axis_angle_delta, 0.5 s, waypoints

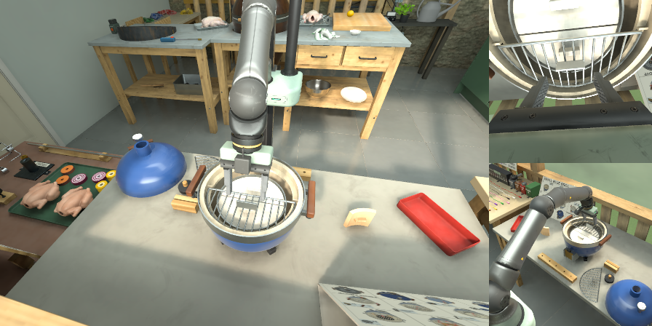R 773 130 222, 26 0 -97, 0 100 0, 74. Base. Camera 1109 231 644, -70 -21 -68, -25 97 -4

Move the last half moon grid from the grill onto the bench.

position: 0.0 0.1 -4.1; rotation: 0.08 -0.65 0.76 0.6
